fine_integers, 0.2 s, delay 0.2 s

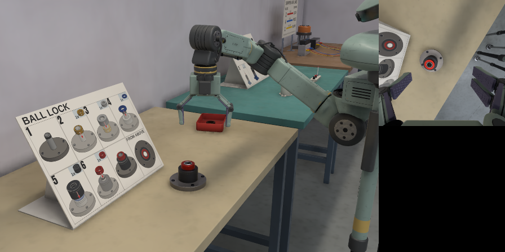R 485 411 1042, 0 0 -100, -77 -64 0, 120. Base. Camera -257 1260 1423, 65 -69 -32, -73 -69 0
48510,41123,104217,28439,-13269,-15,12000,0,0,0

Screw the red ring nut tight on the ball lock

done
